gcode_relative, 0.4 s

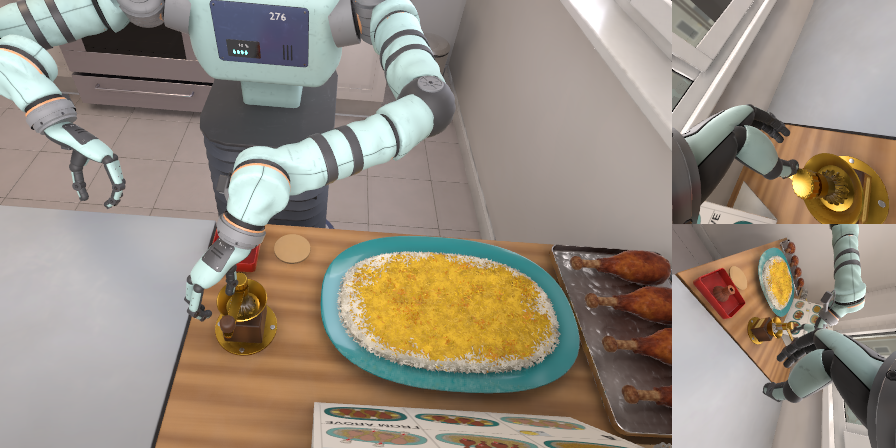R 494 -203 216, 44 -5 -90, 18 98 4, 35, tips 13 16 104, 18 63 106, 4 63 105. L 619 -1 151, 0 0 -100, -81 58 0, 34, tips 6 -19 103, 18 -65 105, 3 -65 105. Base. Camera 968 152 728, -66 3 -75, -4 100 7

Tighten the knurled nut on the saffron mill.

T1 G91 G1 X-1.2 Y-0.2 Z0.5
T2 G91 G1 X-31.5 Y16.5 Z1.8 A0.0 B0.0 C0.0 S37.9
T2 M100 (thumb) 1.3 4.1 0.2
